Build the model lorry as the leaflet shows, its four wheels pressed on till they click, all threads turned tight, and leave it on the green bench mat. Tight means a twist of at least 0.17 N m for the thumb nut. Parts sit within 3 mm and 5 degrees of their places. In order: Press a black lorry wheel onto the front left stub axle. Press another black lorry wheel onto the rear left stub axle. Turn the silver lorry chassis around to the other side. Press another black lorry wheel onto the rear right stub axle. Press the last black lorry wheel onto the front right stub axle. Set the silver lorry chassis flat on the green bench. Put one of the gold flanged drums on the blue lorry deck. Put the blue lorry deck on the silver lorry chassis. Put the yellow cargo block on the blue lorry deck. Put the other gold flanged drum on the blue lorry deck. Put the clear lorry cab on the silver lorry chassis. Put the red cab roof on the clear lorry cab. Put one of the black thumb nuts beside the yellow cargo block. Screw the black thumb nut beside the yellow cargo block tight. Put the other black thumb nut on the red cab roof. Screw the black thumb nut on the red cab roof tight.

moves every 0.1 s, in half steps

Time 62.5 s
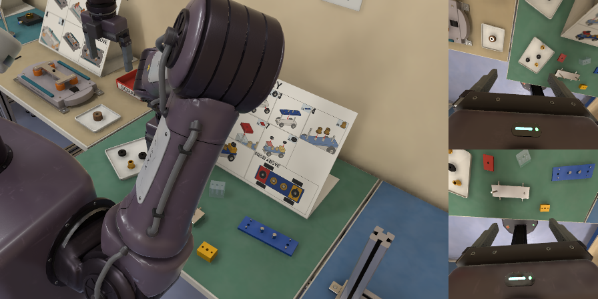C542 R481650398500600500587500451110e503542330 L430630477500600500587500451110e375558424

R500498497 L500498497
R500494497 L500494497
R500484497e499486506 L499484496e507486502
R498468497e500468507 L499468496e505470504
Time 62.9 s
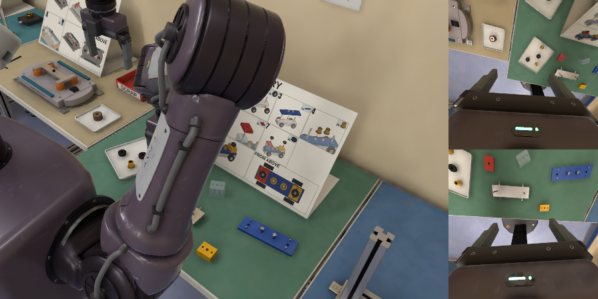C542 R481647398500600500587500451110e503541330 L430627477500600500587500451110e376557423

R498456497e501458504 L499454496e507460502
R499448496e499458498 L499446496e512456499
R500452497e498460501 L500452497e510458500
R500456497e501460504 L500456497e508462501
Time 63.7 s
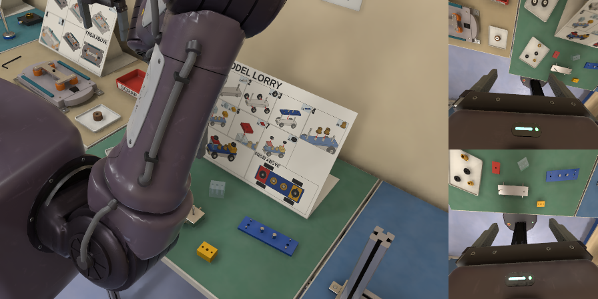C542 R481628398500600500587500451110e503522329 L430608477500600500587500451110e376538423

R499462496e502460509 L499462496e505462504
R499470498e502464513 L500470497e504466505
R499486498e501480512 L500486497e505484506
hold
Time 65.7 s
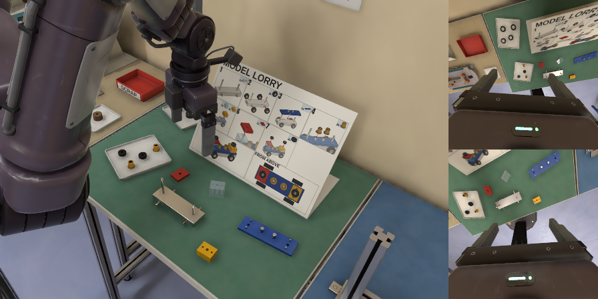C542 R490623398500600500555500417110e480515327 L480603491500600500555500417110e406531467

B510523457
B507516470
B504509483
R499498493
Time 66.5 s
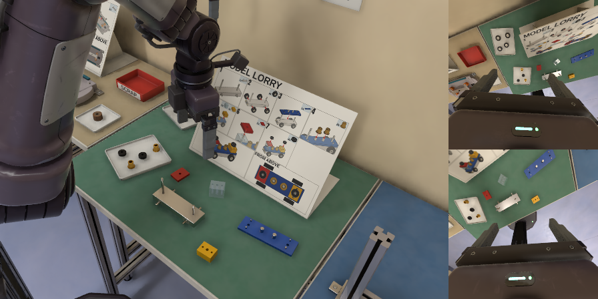C542 R491623396500600500549500413110e475515328 L489603490500600500548500412110e415531474

E501500
E517502
E545506
E576510
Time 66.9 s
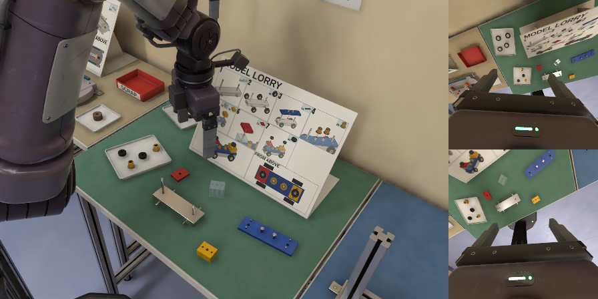C542 R491623397500600500549500413110e475515328 L489603491500600500548500412110e415531474

E596512
E597512
E577510
hold
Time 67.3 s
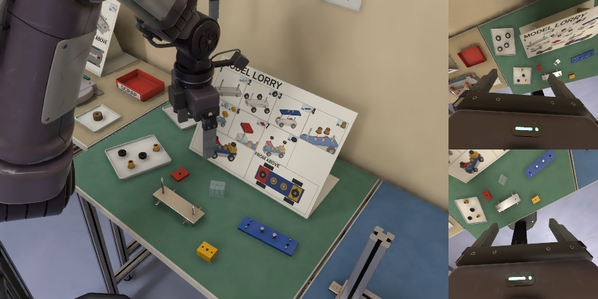C542 R491623397500600500549500413110e475515328 L489603491500600500548500412110e415531474

hold
hold
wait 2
L498498497
hold
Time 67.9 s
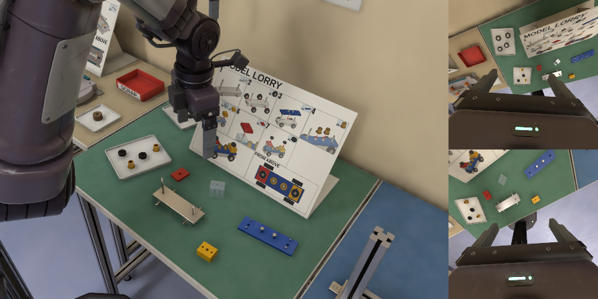C542 R491623397500600500549500413110e475515328 L489603491500600500548500412110e415531474

R497508500500506500492 L497508500500502500493
R490530507500518500500e544522519 L493532508500508500500e500504503
R485554516500530500478e577542532 L489558516500512500480e495510514
R484578525500544500500e584556552 L488580524500516500500
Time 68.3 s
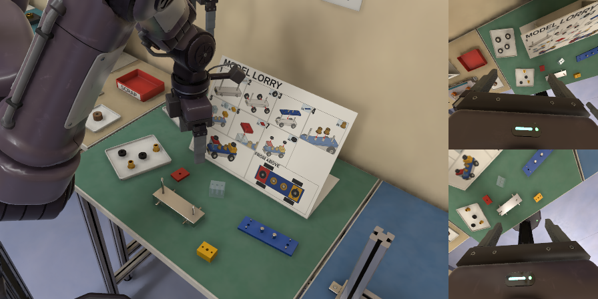C542 R489632399500600500533500405088e483520331 L488612493500600500542500409110e414532476

R480594530502556499479e570558573 L486598528500520500466e498546544
R475604534502560499500 L483606530500522500500e498564554
R472606533500560500485 L480606530500524497460e499574556
R472606533500562500500 L482606529500524497460e501576547
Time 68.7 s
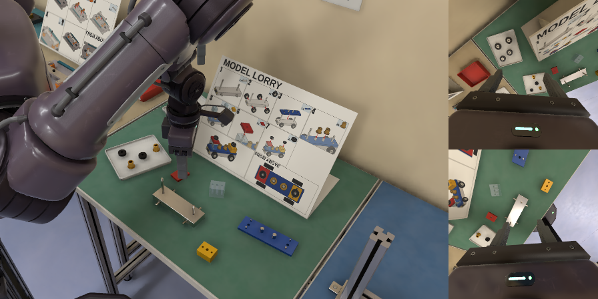C542 R484656407499600499487499401059e496533349 L485636501500600500525500403081e412545487

R473604530502562499500 L483606528500522500460e504578539
R476600528502558499500 L483606528500522500500e508580534
R479592526502552499500 L485606526502524499487e504582529
R484572522502542499500 L483606528502524499500e507582522
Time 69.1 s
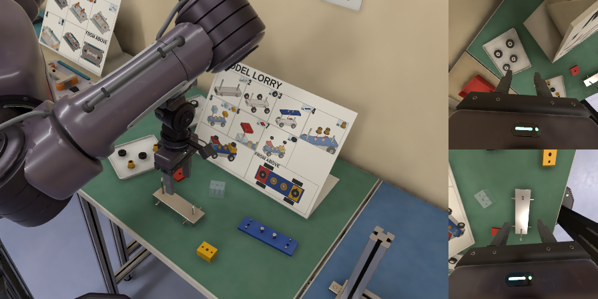C542 R479677414500600499447499415059e501551366 L481661508500600500507500400047e412563495

R488548514502530499500 L482604529500522500500e511576514
R494520505502514499500 L483600528500522500500e512572509
R498504497 L485592524502520499500e511560504
L489574518502516499500
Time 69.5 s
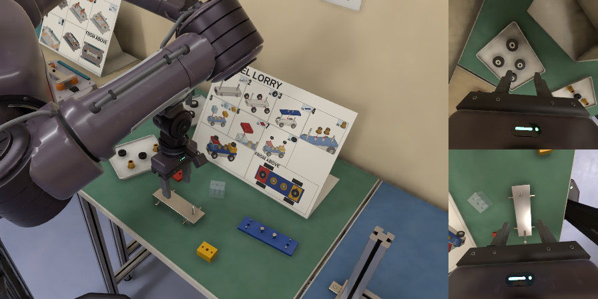C542 R478682416500600500439500421059e501558370 L478683514500600500492499400047e413578498

L491550512502512499500
L495522504
hold
hold
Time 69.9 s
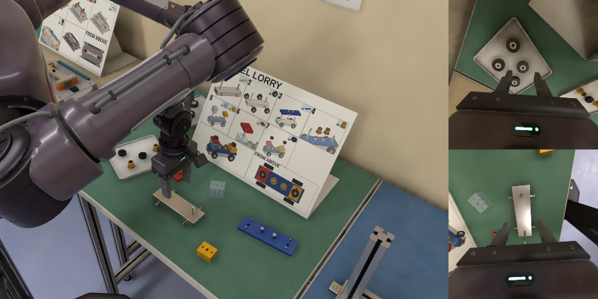C542 R478682416500600500439500421059e501558369 L477688516500600500488500401047e414581498

hold
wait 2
R499498496 L501496494
L500496493
R499498496
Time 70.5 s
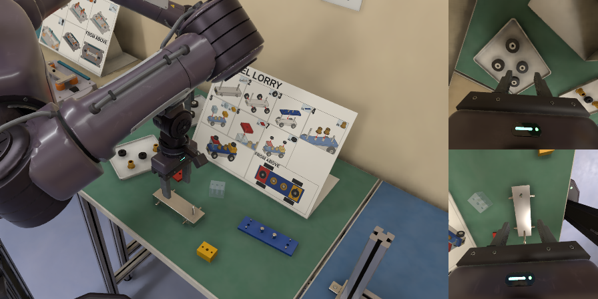C542 R478682415500600500439500421059e502557369 L477688515500600500488500401047e414581498

hold
hold
R500514497 L499510498
R500530497 L500524500
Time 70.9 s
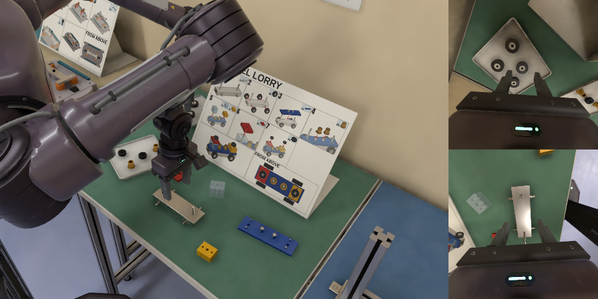C542 R478684415500600500439500421059e502558370 L477689515500600500488500401047e414582498

R499540498 L502534499
R499546498e510548510 L502538499e517536492
R500548497e517558502 L499536498
R499546496e518556497 L498528497500500500460
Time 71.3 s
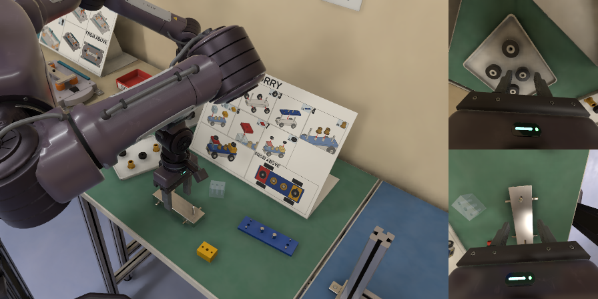C542 R478694415500600500439500421059e504568372 L478698516500600500488500401047e416588497

R499538496e510546500 L500512497500500500460
R499530498500500500460e507538500 L498502497500500500460
R499516498500500500460
R498504497502502499460 L496496498500500500465
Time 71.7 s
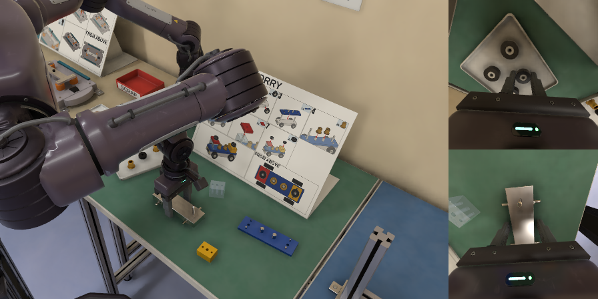C542 R478700415500600500439500421059e505576372 L478699515500600499488499401031e417589496

hold
R500498497500500500500
R500498497500498500460 L500498497
R500498497500498500490 L500496497
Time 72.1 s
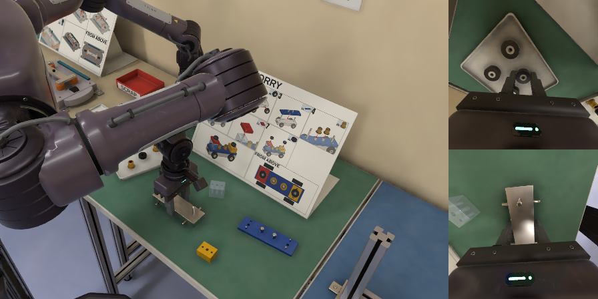C542 R478700415500600500439500421043e505576371 L478699516500600499488499401031e417589496

R500498497500500500490 L499490496
R500498497500500500490 L498482497
L498480497
L498482497
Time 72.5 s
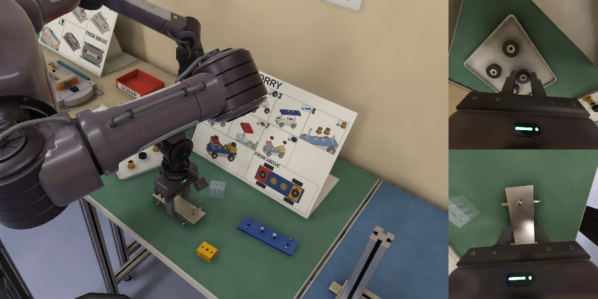C542 R478700415500600500439500421043e505576371 L478696515500600499488499401031e416587497

L500488497
hold
L498496497
hold
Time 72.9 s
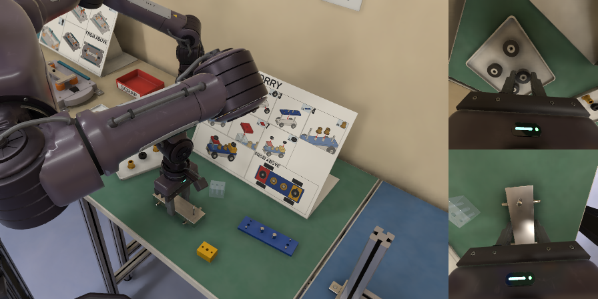C542 R478700415500600500439500421043e505576371 L478695515500600499488499401031e416587497

hold
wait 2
R499480498501502502500
R498464501502508503500
R498456507507524512500
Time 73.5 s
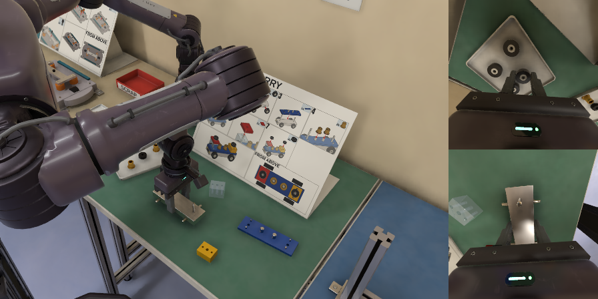C542 R478696416499600501437500422043e506574370 L478695516500600499488499401031e416587497

R498456511511538522500
R501464514514544525500
R501474514512546526500
R500478517512548526500
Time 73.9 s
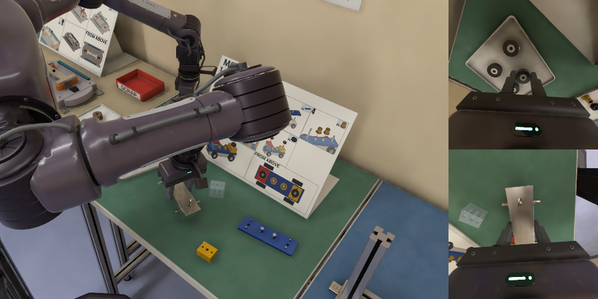C542 R478689419483598512416492446043e514575356 L478695515500600499488499401031e416587497

R500476520512548526500
R500476517510546527500
R499476516510544530500
R500476517508544531500
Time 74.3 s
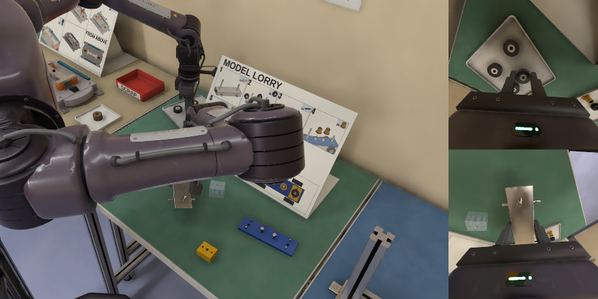C542 R479684424470591528406476478043e518581342 L478695516500600499488499401031e416587497

R502476516507544532500
R502476516505542534500
R502474516504540535500
R502474516503538538500
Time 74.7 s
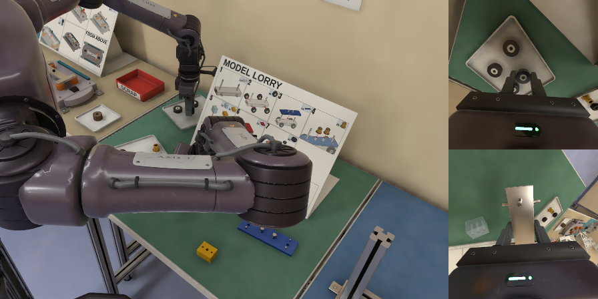C542 R479679428459580543413452507043e519588332 L478695515500600499488499401031e416587497

R502474516503538540500e498530464
R502474516501536542500
R502474516501534542500
R502474516501534542500
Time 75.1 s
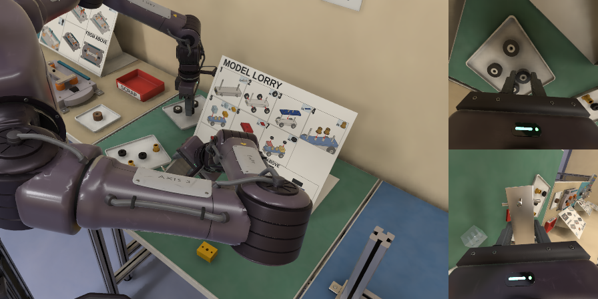C542 R480674432450566557438427529043e518595324 L478695515500600499488499401031e416587497

R504474515501534542500
R504476512502528536500
R504482509500522527500
R501488504499512516500
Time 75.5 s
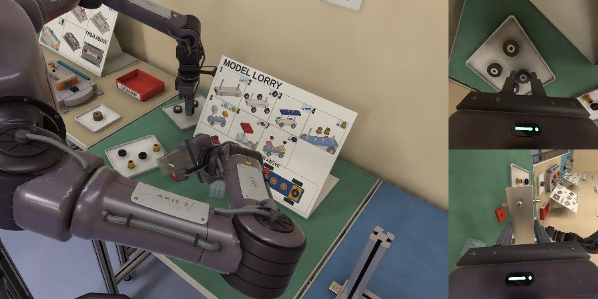C542 R481670436448552568467414540043e516602318 L478695515500600499488499401031e416587497

hold
R499496498 L499498498
hold
R499496496503500500500 L498496494
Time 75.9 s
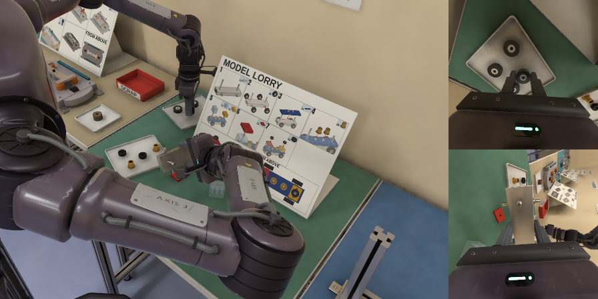C542 R481670436448551569470414540043e516603318 L478695516500600499488499401031e416587497

L499484478499506496500
R498498497 L497468460496514491500
L494452439492520489500
L496442425489526486500
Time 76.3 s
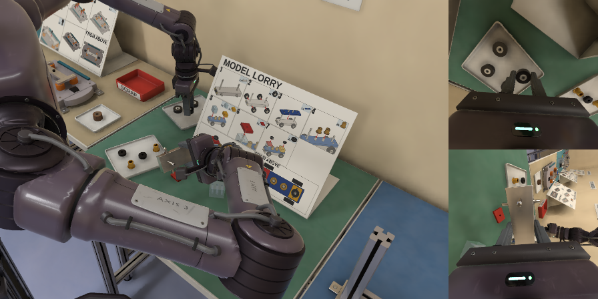C542 R481670436448550569470413540043e516603317 L477689508505600496478497402031e408583499

L496438418488528484500
L497434412486530485500
L495434411486530485500
L497434412486530485500e465480504
